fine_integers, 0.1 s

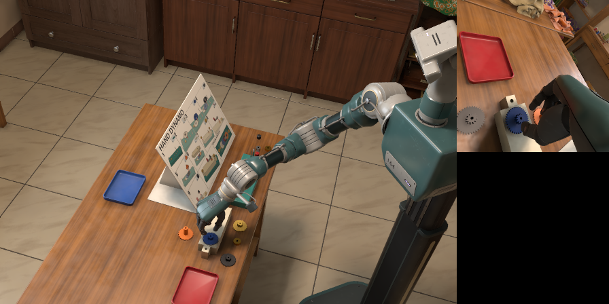R 549 -222 87, 0 -1 -100, 100 6 0, 11, tips 15 28 124, 15 65 125, 6 43 74, -10 40 66, -22 39 60. Base. Camera 983 747 1481, -31 -64 -70, -92 39 6
54932,-22224,8693,21438,22825,-57,1116,1531,2804,12449,1499,6543,12541,599,4297,7417,-976,4040,6618,-2154,3910,5956,0,0,0

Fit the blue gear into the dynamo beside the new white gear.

54702,-22003,6423,21440,22839,-70,1161,1546,2770,12454,1562,6493,12527,577,4329,7375,-978,4042,6633,-2135,3907,5918,20,5,0
